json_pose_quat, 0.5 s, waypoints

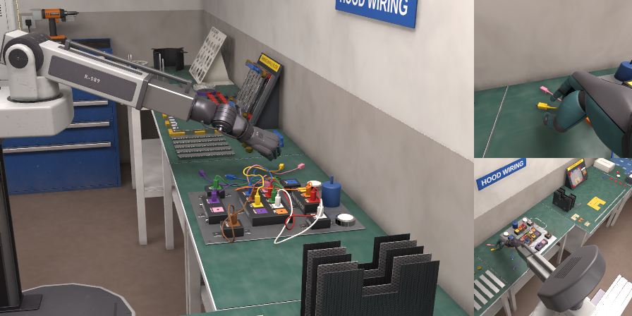R 771 -37 66, 29 58 -76, 90 -44 0, 12, tips 15 26 122, 15 69 123, 6 36 87, -9 31 78, -18 32 70. Base. Camera 383 -1828 678, 14 93 -33, 99 -15 0
{"arm": {"position": [0.771, -0.037, 0.066], "rotation": [0.182, -0.798, -0.494, -0.293], "gripper": 0.012, "thumb": [0.015, 0.026, 0.122], "index": [0.015, 0.069, 0.123], "middle": [0.006, 0.036, 0.087], "ring": [-0.009, 0.031, 0.078], "little": [-0.018, 0.032, 0.070]}, "base": [0.000, 0.000, 0.000]}

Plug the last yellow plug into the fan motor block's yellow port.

{"arm": {"position": [0.777, -0.034, 0.046], "rotation": [0.181, -0.798, -0.495, -0.292], "thumb": [0.015, 0.025, 0.122], "index": [0.014, 0.069, 0.123], "ring": [-0.009, 0.032, 0.078], "little": [-0.018, 0.033, 0.070]}}
